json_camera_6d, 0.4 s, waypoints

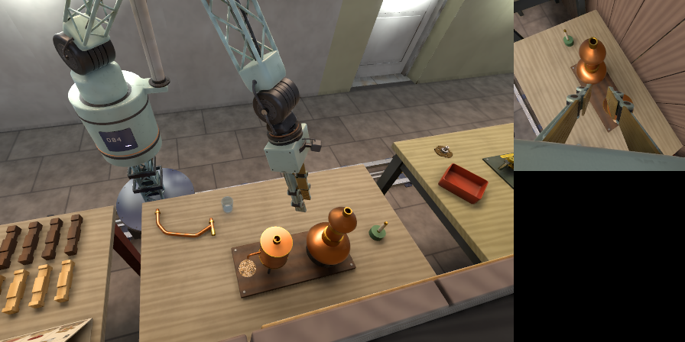R 142 88 815, 28 75 60, -40 66 -63, 40. Base. Camera 1027, 5 -63 -78
{"arm": {"position": [0.142, 0.088, 0.815], "rotation": [0.870, 0.061, -0.490, -0.403, 0.661, -0.633], "gripper": 0.040}, "base": [0.000, 0.000, 0.000]}

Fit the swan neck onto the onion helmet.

{"arm": {"position": [0.000, 0.122, 0.873], "rotation": [0.950, 0.058, -0.307, -0.264, 0.674, -0.690], "gripper": 0.040}, "base": [0.000, 0.000, 0.000]}
